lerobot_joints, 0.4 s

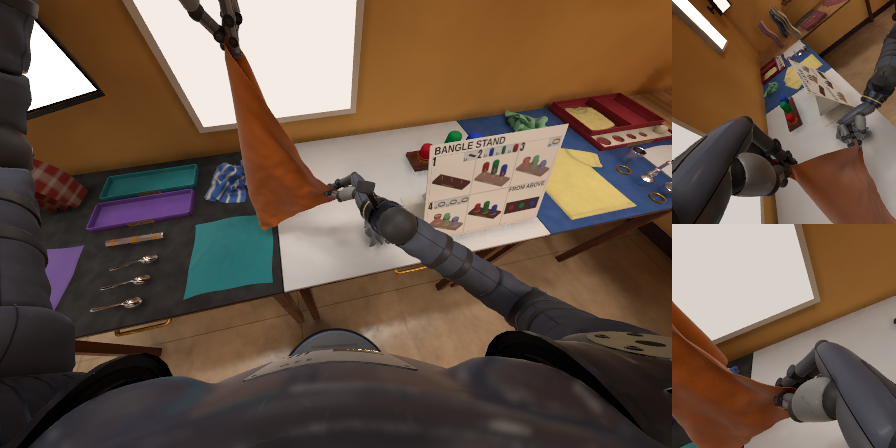R joints 21 32 -48 125 0 -52 106, 500 -4 980, 31 80 -52, 94 -32 7, 0, tips 13 44 124, 22 49 125, 4 50 126, -13 47 121, -27 49 109. L joints 93 36 -51 77 106 -93 -27, 559 144 1276, 3 -11 -99, -24 96 -11, 0, tips 15 -51 121, 23 -55 127, 5 -39 121, -12 -47 122, -28 -49 109. Torso joints 732. Base. Head -3 58. Camera 119 -4 1429, 53 -3 -85, -5 -100 0
{"right_j1.pos": 21.0, "right_j2.pos": 32.2, "right_j3.pos": -48.3, "right_j4.pos": 124.8, "right_j5.pos": 0.4, "right_j6.pos": -52.3, "right_j7.pos": 106.3, "right_grip.pos": 0, "right_thumb_x.pos": 13.2, "right_thumb_y.pos": 43.7, "right_thumb_z.pos": 124.0, "right_index_x.pos": 21.7, "right_index_y.pos": 48.8, "right_index_z.pos": 125.2, "right_middle_x.pos": 4.2, "right_middle_y.pos": 49.8, "right_middle_z.pos": 126.2, "right_ring_x.pos": -12.8, "right_ring_y.pos": 47.2, "right_ring_z.pos": 121.3, "right_little_x.pos": -27.4, "right_little_y.pos": 48.9, "right_little_z.pos": 109.0, "left_j1.pos": 92.9, "left_j2.pos": 35.6, "left_j3.pos": -50.6, "left_j4.pos": 77.0, "left_j5.pos": 106.2, "left_j6.pos": -93.0, "left_j7.pos": -27.1, "left_grip.pos": 0, "left_thumb_x.pos": 14.9, "left_thumb_y.pos": -51.5, "left_thumb_z.pos": 121.3, "left_index_x.pos": 23.0, "left_index_y.pos": -54.5, "left_index_z.pos": 126.9, "left_middle_x.pos": 4.7, "left_middle_y.pos": -39.4, "left_middle_z.pos": 120.6, "left_ring_x.pos": -12.3, "left_ring_y.pos": -47.2, "left_ring_z.pos": 122.0, "left_little_x.pos": -27.7, "left_little_y.pos": -49.3, "left_little_z.pos": 109.2, "t1.pos": 732.0, "forward.pos": 0.0, "left.pos": 0.0, "turn_left.pos": 0.0, "pan.pos": -3.1, "tilt.pos": 58.0}

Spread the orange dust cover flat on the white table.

{"right_j1.pos": 29.8, "right_j2.pos": 32.9, "right_j3.pos": -49.8, "right_j4.pos": 134.6, "right_j5.pos": 9.8, "right_j6.pos": -77.0, "right_j7.pos": 102.1, "right_grip.pos": 0, "right_thumb_x.pos": 20.9, "right_thumb_y.pos": 83.9, "right_thumb_z.pos": 98.4, "right_index_x.pos": 17.9, "right_index_y.pos": 24.2, "right_index_z.pos": 111.9, "right_middle_x.pos": 5.2, "right_middle_y.pos": 34.7, "right_middle_z.pos": 118.1, "right_ring_x.pos": -12.8, "right_ring_y.pos": 47.1, "right_ring_z.pos": 121.3, "right_little_x.pos": -27.1, "right_little_y.pos": 49.0, "right_little_z.pos": 108.7, "left_j1.pos": 94.3, "left_j2.pos": 33.7, "left_j3.pos": -51.4, "left_j4.pos": 71.7, "left_j5.pos": 105.4, "left_j6.pos": -94.8, "left_j7.pos": -30.3, "left_grip.pos": 0, "left_thumb_x.pos": 21.3, "left_thumb_y.pos": -82.5, "left_thumb_z.pos": 100.6, "left_index_x.pos": 18.4, "left_index_y.pos": -25.5, "left_index_z.pos": 112.7, "left_middle_x.pos": 5.6, "left_middle_y.pos": -35.2, "left_middle_z.pos": 118.4, "left_ring_x.pos": -12.2, "left_ring_y.pos": -47.1, "left_ring_z.pos": 122.1, "left_little_x.pos": -27.5, "left_little_y.pos": -49.8, "left_little_z.pos": 109.2, "t1.pos": 731.2, "forward.pos": 0.1, "left.pos": 0.0, "turn_left.pos": 0.0, "pan.pos": -3.1, "tilt.pos": 58.0}
